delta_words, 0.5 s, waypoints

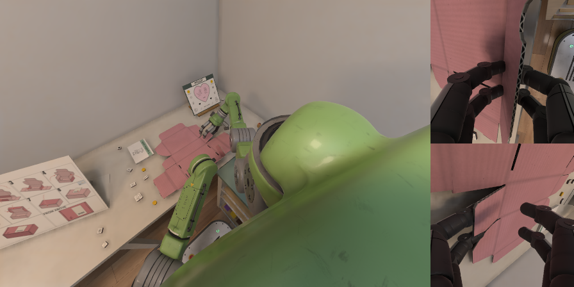R -59 686 559, -60 73 -31, -47 -65 -60, 48, tips 19 -33 147, 18 31 147, -18 30 147, -18 -34 147. L -95 677 287, -22 93 29, 62 36 -69, 0, tips 18 11 143, 18 -2 144, -18 -3 144, -18 10 144. Base. Head -41 54. Camera 742, 0 81 58, 100 0 0

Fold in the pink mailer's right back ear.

R left 4 up 18 near 3 tipaway 0 close 20t500510497i500489497m500489497r500511498 L left 1 down 39 away 4 tipnear 21 cw 1 tipright 16t500484492i500527482m500528481r500473485 B500500500
